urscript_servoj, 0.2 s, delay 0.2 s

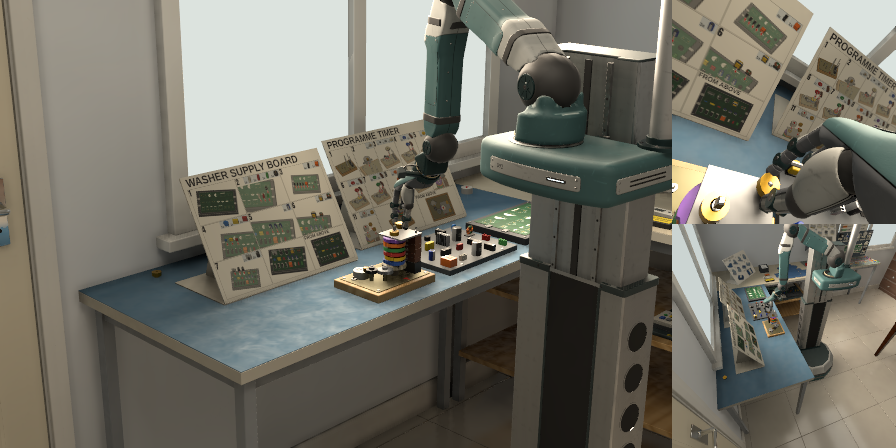R joints 101 55 123 -35 9, -9 -463 917, 9 -3 -100, -31 -95 0, 5, tips 16 32 127, 27 62 127, 7 43 74. Torso joints 827. Base. Camera 1511 1176 1625, -60 -74 -31, -78 63 -1
servoj([1.7600, 0.9597, 2.1412, -0.6137, 0.1620])
rq_move(241)
set_thumb([0.016, 0.032, 0.127])
set_index([0.027, 0.062, 0.127])
set_middle([0.007, 0.043, 0.074])
set_torso([0.827])
set_base([0.000, 0.000, 0.0000])

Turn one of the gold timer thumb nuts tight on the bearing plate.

servoj([1.7846, 1.0128, 2.1776, -0.7652, 0.5442])
rq_move(254)
set_thumb([0.029, 0.040, 0.123])
set_index([0.023, 0.048, 0.122])
set_base([0.000, 0.000, 0.0001])
